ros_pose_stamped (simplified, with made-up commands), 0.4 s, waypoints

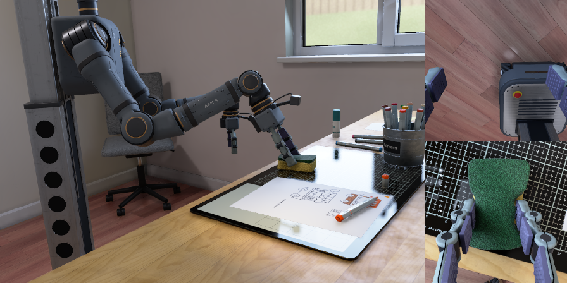R 618 -390 788, 43 -25 -86, -50 -87 0, 44. L 531 217 650, 0 0 -100, 0 -100 0, 106. Camera 328 -1429 1109, 7 97 -24, 99 -9 -6
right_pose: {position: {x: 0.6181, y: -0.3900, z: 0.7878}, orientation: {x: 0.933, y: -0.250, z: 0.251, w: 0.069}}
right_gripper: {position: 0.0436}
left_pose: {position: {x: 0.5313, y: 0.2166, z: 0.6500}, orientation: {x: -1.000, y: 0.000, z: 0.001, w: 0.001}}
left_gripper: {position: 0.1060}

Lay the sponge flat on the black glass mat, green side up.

right_pose: {position: {x: 0.6664, y: -0.3412, z: 0.7854}, orientation: {x: 0.933, y: -0.249, z: 0.251, w: 0.067}}
right_gripper: {position: 0.0423}
left_pose: {position: {x: 0.5316, y: 0.2170, z: 0.6496}, orientation: {x: -1.000, y: -0.001, z: 0.001, w: 0.001}}
